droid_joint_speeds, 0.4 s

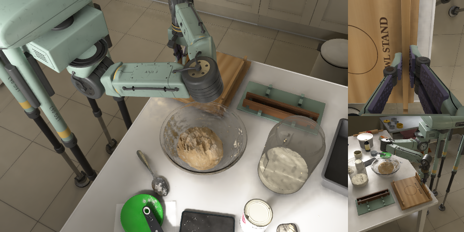R joints -11 103 -82 129 107 -89 43, 304 346 72, 1 -4 -100, -99 -15 0, 9. Torso joints 599. Base. Camera 854 -354 912, -39 44 -81, 80 60 -6

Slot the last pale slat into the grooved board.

[-0.03, -0.02, -0.04, -0.04, -0.04, 0.00, -0.01, 1.00, 0.000, 0.000, 0.000, 0.000]
